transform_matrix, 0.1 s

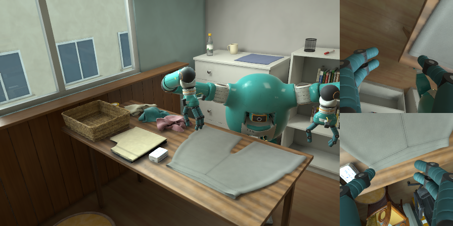R 527 -337 987, 15 11 -98, 69 70 18, 66, tips 0 -45 146, 12 38 147, -12 38 147. L 455 241 892, 0 0 -100, -23 -97 0, 67, tips 0 46 146, 12 -38 147, -12 -38 147. Base. Camera 1670 -179 1557, -89 -21 -40, -20 98 -6
right matrix: -0.704 0.694 0.147 0.527 0.709 0.696 0.108 -0.337 -0.028 0.181 -0.983 0.987; gripper: 0.066; thumb: 0.000 -0.045 0.146; index: 0.012 0.038 0.147; middle: -0.012 0.038 0.147
left matrix: 0.974 -0.226 0.001 0.455 -0.226 -0.974 0.001 0.241 0.001 -0.001 -1.000 0.892; gripper: 0.067; thumb: 0.000 0.046 0.146; index: 0.012 -0.038 0.147; middle: -0.012 -0.038 0.147
base: 0.000 0.000 0.000

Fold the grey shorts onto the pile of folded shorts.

right matrix: -0.751 0.650 0.118 0.556 0.661 0.743 0.107 -0.307 -0.018 0.158 -0.987 0.973; gripper: 0.058; thumb: 0.000 -0.041 0.146; index: 0.012 0.035 0.147; middle: -0.012 0.035 0.147
left matrix: 0.961 -0.276 -0.001 0.448 -0.276 -0.961 -0.005 0.226 0.000 0.005 -1.000 0.887; gripper: 0.059; thumb: 0.000 0.042 0.146; index: 0.012 -0.035 0.147; middle: -0.012 -0.035 0.147
